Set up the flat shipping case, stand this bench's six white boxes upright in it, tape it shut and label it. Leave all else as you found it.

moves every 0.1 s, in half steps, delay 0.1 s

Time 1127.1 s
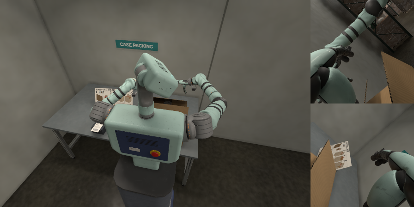C540 R551666502466592521421460546081t513469589i518610590m504610591e602638411 L498662468547588499412547502081t512531589i518390590m503389591e400664437

R529458495503516504500 L482470512499488508500
R507486497500504502500 L493490503500496502500
L498498500
hold
hold
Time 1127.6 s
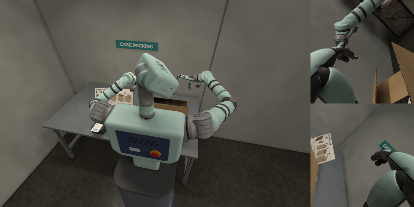C540 R557659501466591525427458554081t513469589i518610590m504610591e605636409 L494657471542591502410542494081t512531588i518390590m503389591e398660439

hold
R499496496
R497496496
L497498496
hold
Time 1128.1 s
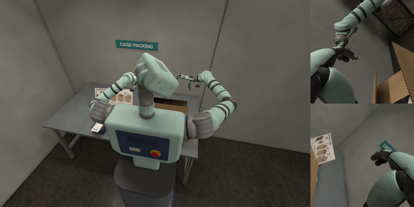C540 R557659501466591525427458554081t513469589i518610590m504610591e605636409 L494657470542591502410542495081t512531588i518390590m503389591e398660438

hold
hold
B500502500
B500507499
B501514497
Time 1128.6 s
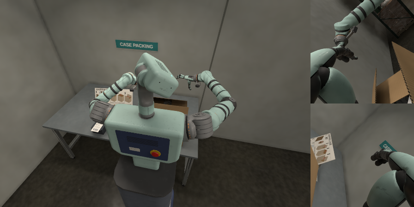C540 R557659501466591525427458554081t513469589i518610590m504610591e604636409 L494657470542591502410542495081t512531588i518390590m503389591e397660439

B502522496
B502528495
B502534493
B503541492
B503546492
